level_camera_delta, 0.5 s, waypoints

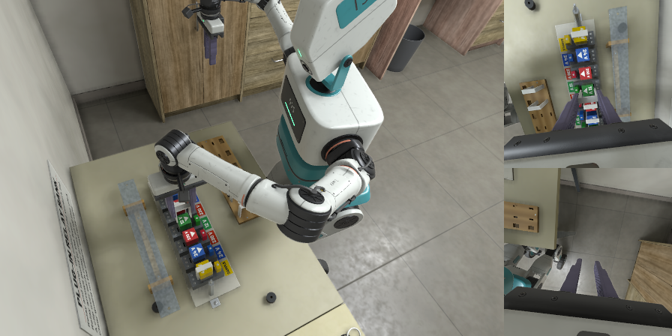R -82 760 1075, 0 100 0, -45 0 89, 31. L -112 807 456, 0 100 0, -89 0 -45, 43. Base. Camera 952, 8 80 60, 100 -10 0

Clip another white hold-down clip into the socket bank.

L499517502500499500491 B500500500
